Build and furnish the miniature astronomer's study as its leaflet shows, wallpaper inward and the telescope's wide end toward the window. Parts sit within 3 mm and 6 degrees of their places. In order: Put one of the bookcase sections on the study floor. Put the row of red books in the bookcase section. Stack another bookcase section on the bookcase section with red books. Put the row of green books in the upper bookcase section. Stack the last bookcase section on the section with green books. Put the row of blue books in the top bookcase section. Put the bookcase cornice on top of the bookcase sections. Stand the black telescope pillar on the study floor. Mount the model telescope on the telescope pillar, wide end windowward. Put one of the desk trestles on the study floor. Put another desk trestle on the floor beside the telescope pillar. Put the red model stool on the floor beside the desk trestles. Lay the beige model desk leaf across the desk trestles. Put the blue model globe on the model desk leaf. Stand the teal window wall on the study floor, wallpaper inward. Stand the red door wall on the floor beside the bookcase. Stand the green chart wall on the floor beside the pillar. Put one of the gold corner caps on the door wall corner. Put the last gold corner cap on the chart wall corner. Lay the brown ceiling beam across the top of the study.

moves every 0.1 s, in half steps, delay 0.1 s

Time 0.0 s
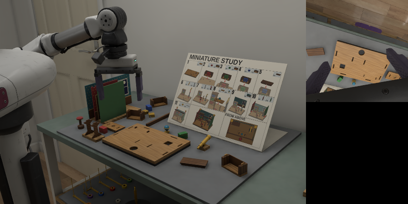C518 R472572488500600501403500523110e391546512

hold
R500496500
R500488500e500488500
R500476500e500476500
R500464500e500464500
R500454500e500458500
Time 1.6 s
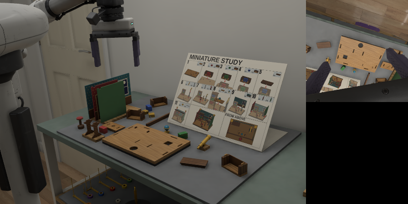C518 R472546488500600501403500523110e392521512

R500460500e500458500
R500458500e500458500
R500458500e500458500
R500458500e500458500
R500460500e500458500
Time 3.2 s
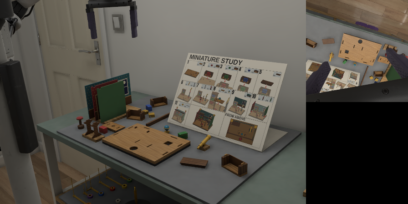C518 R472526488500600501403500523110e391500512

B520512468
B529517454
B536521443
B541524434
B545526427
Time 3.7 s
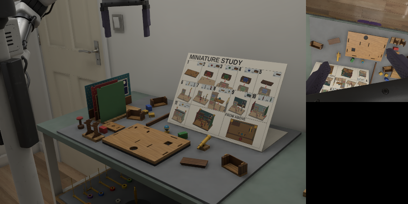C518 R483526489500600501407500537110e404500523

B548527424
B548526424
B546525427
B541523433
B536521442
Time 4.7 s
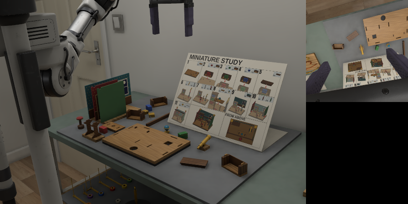C518 R513526484500600500428500569110e455500545

hold
hold
hold
R517522495
R537546488500502500484
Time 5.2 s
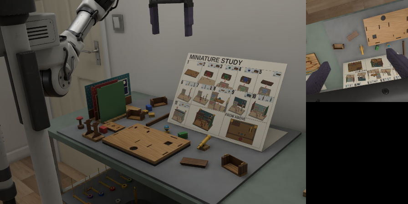C518 R513526484500600500428500569110e455500545

R558570483
R570584479500504500500
R574590479500508500500
R576592478500510498500
R576592478500510498500
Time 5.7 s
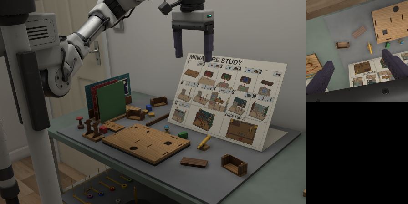C518 R528546479500600501431499572094e467506543

R577594476500510498500
R577594476500510498500
R576594478500510498500
R564600482500510498500
R550608484500510498500
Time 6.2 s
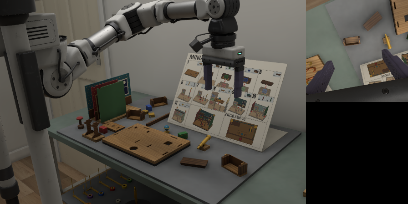C518 R547570474500600501438499578094e483518538

R533614491500510498500
R521618495500508500500
R512618496500508500500
R506614497
R502596500
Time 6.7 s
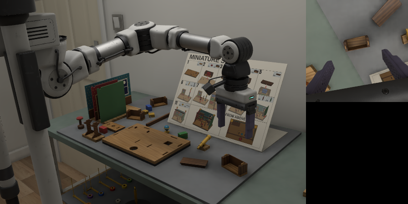C518 R554596472500600501443499582094e491533535

R502574500
R502542500
R500518500
hold
hold
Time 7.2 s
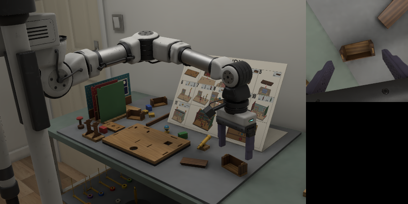C518 R554612472500600501444499583094e492541535

hold
R500518500
R498536500
R498550500500502500500
R500546502
R500538500
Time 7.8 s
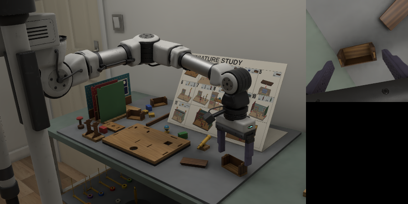C518 R554618472500600501445499583094e492544536

R500526500
hold
R500504500
hold
R500500500500500500460
R500500500500500500460
R500500500500500500460
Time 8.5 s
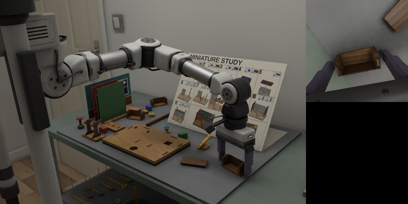C518 R554624472500600501445499584094e493547535

hold
R500500500500500500460
R500500500500500500460
R500500500500500500490
R500500500500500500490
R500500500500500500490
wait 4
R498470502
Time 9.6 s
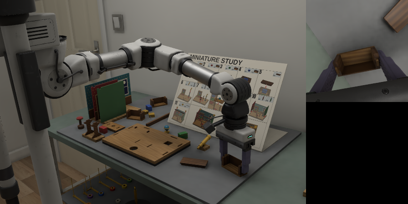C518 R554624472500600501445499583075e493547535

R491440509
R467426535500498500500
R441438562500496500500
R422458583500494500500
R414478588500494502500
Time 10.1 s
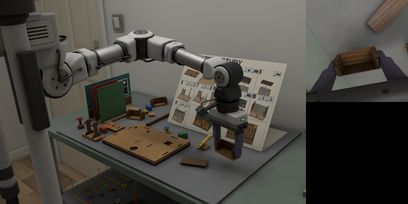C518 R548612478501600501444500583075e485540542

R411490591500492502500
R409492593500490502500
R409492593500488500500
R409492593500490502500
R409492591500490502500
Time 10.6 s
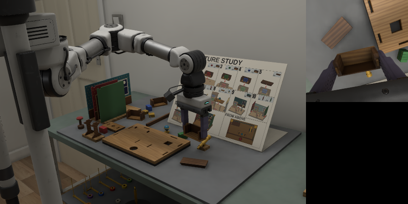C518 R525608501501600501438500578075e457535559

R411492593500490502500
R411492593500490500500
R411492593500490500500
R411492591500490500500
R411496591500492502500
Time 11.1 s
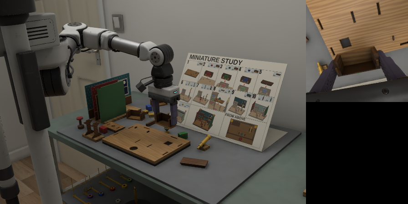C518 R504606522501600501432500573075e422532564

R414508588500494502500
R421524581500496502500
R449544552
R477554524
R495542505
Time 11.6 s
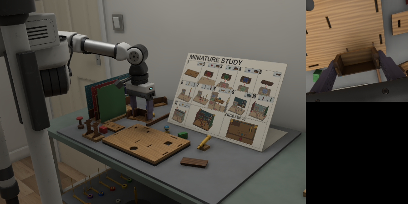C518 R482610544500600500428500569075e395534559

hold
R500502500
R500500500
hold
hold
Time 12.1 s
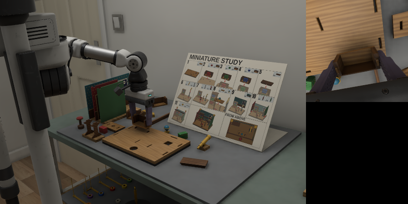C518 R481615545500600501428499569075e395536559

hold
R500504500
R498508500
R498510498
R500508498
R500508500
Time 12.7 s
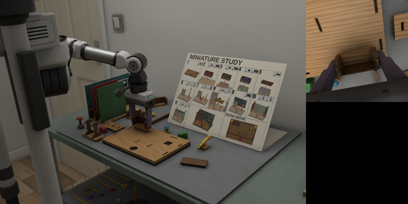C518 R481617545499600501428499569075e395537560

R500508500
R500510500
R500510500
R500510500
R500508500
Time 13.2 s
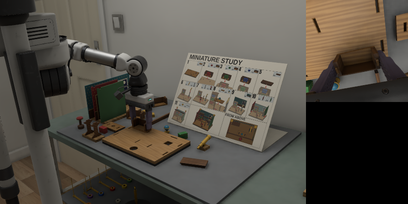C518 R481619545499600501428499569075e395538560

hold
R500502500
hold
hold
R500502500500500500513
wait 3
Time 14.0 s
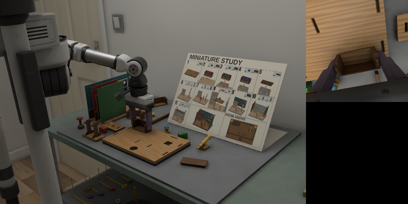C518 R481620545499600501428499569082e395539560

hold
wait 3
R500472500
R500440500500500500462
R496410503
R486404504
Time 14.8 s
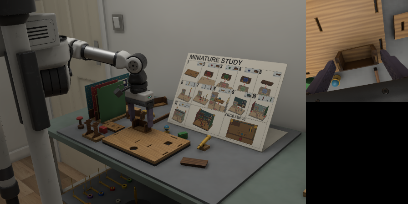C518 R481614545500600501428499569088e395536559

R453424511500498500500
R416458521
R393486527500496500500
R387500527500496500500
R385508526500496500500
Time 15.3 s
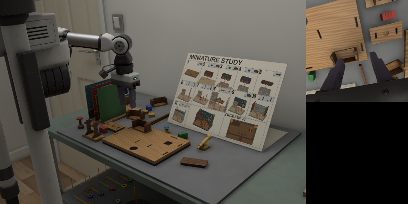C518 R467599549500600501427499568050e377528549

R389516527
R412542522498498500500
R444570515498498500500
R473578506500498502500
R492564501
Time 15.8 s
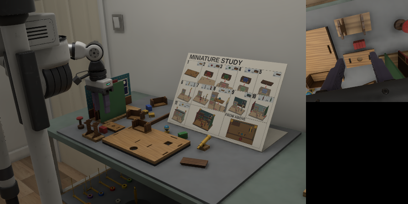C518 R443607554501600500425500567050e356534532

R500538500
R500516502
hold
R500500500
hold
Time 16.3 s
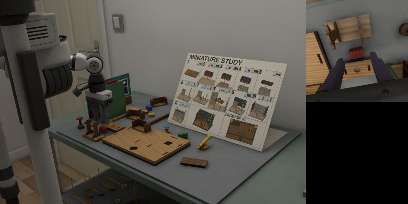C518 R441616554500600501425499566050e356538533

hold
R500514500
R500528498
R502538498
R500536500
R500528502e498526502
R500520500e500518502
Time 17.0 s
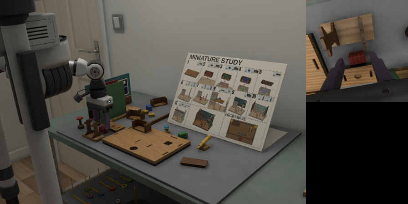C518 R442623554500600501425499566050e357541534

hold
hold
hold
R500500500500500500460
R500500500500500500460
R500500500500500500460
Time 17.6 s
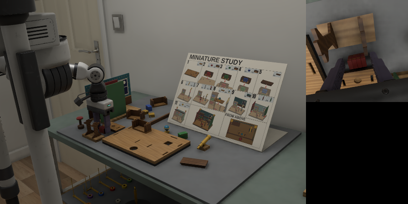C518 R442626554500600501425499566050e357543534

R500500500500500500460
R500500500500500500467
hold
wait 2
R500470500
R502436500
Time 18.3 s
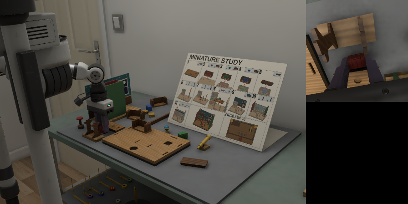C518 R442625554500600501425499566031e357543534

R510406497
R525396492
R562414484500502500500
R596440477498504500500
R617460472498504500500
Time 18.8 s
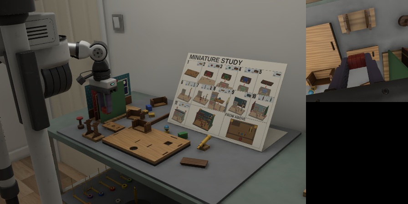C518 R447605553500600501425499566031e360531536

R619466472
R617478470500504498500
R609498471
R572546481
R533590493
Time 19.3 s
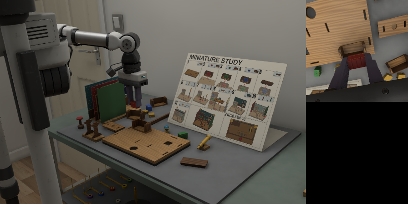C518 R479599545500600501427499569031e388527555

R506598499
R500578500
R500544500
R500518500
hold
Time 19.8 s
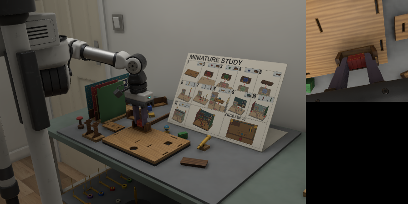C518 R481617545500600501427500569031e394537559

hold
R498502500
R498504500
R498506500
R500508500
R500510500
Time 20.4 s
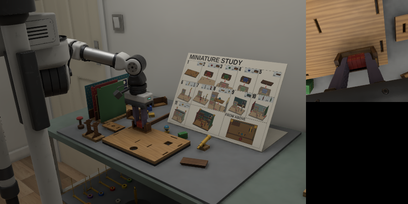C518 R481618545500600501427500569031e394537559

R500508500
R500506500
R500504500
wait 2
R500504500500500500510
R500504500500500500506
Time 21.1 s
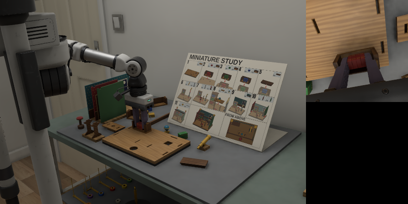C518 R481620545500600501427500569031e395538560

hold
R500502500
hold
hold
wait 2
R500470500
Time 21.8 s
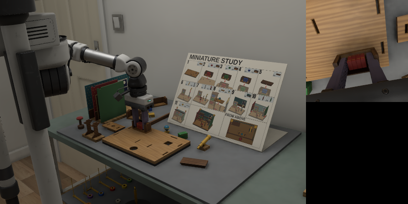C518 R481620545500600501427500569037e395538560

R500438500500500500489e487472492
R498406500e488460488
R499396504e488454486
R499398522500496500500e485450484
R499418547500492500500
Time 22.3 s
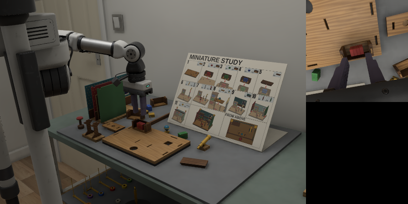C518 R480603545500600501427499569026e392530557

R498460579500484500500
R498502606498476500500
R498526618498472500500
R497532616500472500500
R499548597502474500500
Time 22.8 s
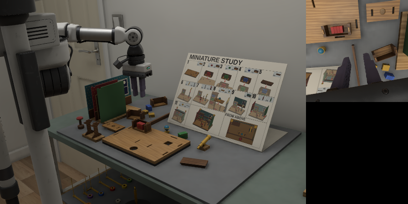C518 R480595565500600500418500557026e390528556

R499568575502478500500
R501574544
R499566518502494500500
R501542504
R500518500
